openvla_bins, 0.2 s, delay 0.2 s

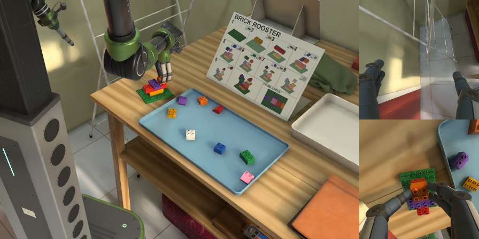R -72 -174 1519, -2 78 63, 44 57 -69, 25, tips 0 -20 144, 12 22 146, -12 23 146. L -492 -378 1545, 12 13 98, 56 81 -18, 126, tips 0 75 145, 12 -74 147, -12 -74 147. Base. Camera 951, 4 -75 -66

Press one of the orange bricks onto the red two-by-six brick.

128 129 129 128 128 128 22 128 128 128 128 128 128 128 128 128 128 128 128 128 128 128 255 128 128 128 128 128 128 128 128 128 128 128 128
